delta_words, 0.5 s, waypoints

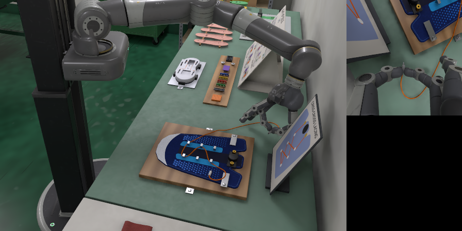R 359 723 964, -29 94 -19, -72 -8 69, 0, tips 0 -15 158, 30 98 175, 0 9 160, -30 100 175. Base. Camera 1566, 1 57 82, 100 -2 0

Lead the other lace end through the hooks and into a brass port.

R left 56 up 19 away 22 tipaway 13 cw 30 tipright 12 close 1t500515490i500497501m500478485r500497501 B500500500
